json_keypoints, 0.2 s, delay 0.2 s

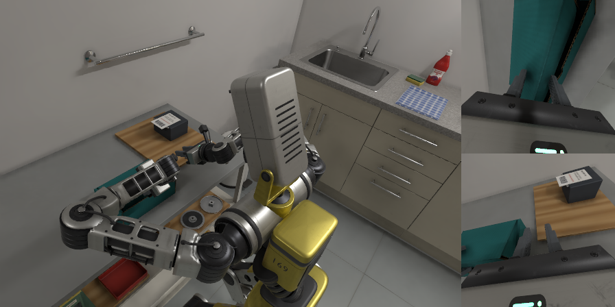R 492 -93 907, 87 7 -48, 6 -100 -2, 28. L 467 110 875, 59 3 -80, -80 -3 -59, 46. Base. Camera -185 549 1676, 45 -64 -63, -75 -65 13
{"right": {"points": [386.8, -101.0, 964.6, 490.2, -69.2, 907.4, 493.3, -117.1, 906.4]}, "left": {"points": [395.5, 106.6, 971.9, 440.1, 108.7, 855.8, 493.2, 110.6, 895.0]}, "base": [0.0, 0.0, 0.000]}

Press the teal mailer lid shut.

{"right": {"points": [386.8, -100.9, 964.6, 490.2, -69.1, 907.4, 493.3, -117.0, 906.4]}, "left": {"points": [399.4, 106.3, 968.0, 415.7, 107.2, 841.6, 492.5, 110.0, 880.9]}, "base": [0.1, 0.0, 0.000]}
